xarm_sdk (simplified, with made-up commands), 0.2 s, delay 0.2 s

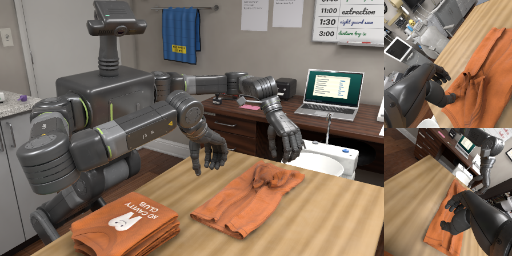R 417 -39 121, 0 0 -100, 0 100 0, 34, tips 15 22 124, 21 71 125, 4 72 125, -13 72 122, -27 74 109. L 540 205 91, 6 -5 -100, -88 47 -7, 38, tips 15 -21 124, 21 -74 125, 4 -75 125, -12 -75 122, -28 -77 109. Base. Camera 882 -752 543, -54 77 -34, 82 57 -2
right.set_servo_cartesian([416.5, -38.7, 121.3, -179.9, -0.1, -179.9])
right.set_gripper_position(303)
right.move_thumb(14.9, 22.4, 124.3)
right.move_index(20.7, 71.5, 125.1)
right.move_middle(4.0, 71.7, 125.1)
right.move_ring(-12.6, 72.1, 121.9)
right.move_little(-27.1, 73.8, 109.3)
left.set_servo_cartesian([540.2, 205.4, 91.3, -175.9, -0.9, -118.1])
left.set_gripper_position(338)
left.move_thumb(15.1, -21.2, 123.9)
left.move_index(20.8, -73.9, 125.1)
left.move_middle(4.0, -74.7, 125.0)
left.move_ring(-12.4, -75.0, 121.6)
left.move_little(-27.7, -77.4, 109.1)
base.move(0.0, 0.0, 0.0)

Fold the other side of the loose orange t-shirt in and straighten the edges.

right.set_servo_cartesian([416.7, -38.7, 121.1, -179.9, -0.1, -179.9])
right.set_gripper_position(298)
right.move_thumb(15.0, 22.7, 124.7)
right.move_index(20.6, 71.8, 125.1)
right.move_ring(-12.1, 71.2, 121.6)
right.move_little(-27.0, 74.0, 109.3)
left.set_servo_cartesian([536.0, 203.9, 74.5, -170.3, -0.7, -135.0])
left.set_gripper_position(348)
left.move_thumb(15.1, -19.5, 124.1)
left.move_index(20.8, -73.4, 125.0)
left.move_middle(3.5, -74.7, 125.3)
left.move_ring(-12.4, -74.6, 121.6)
left.move_little(-27.6, -77.9, 109.1)
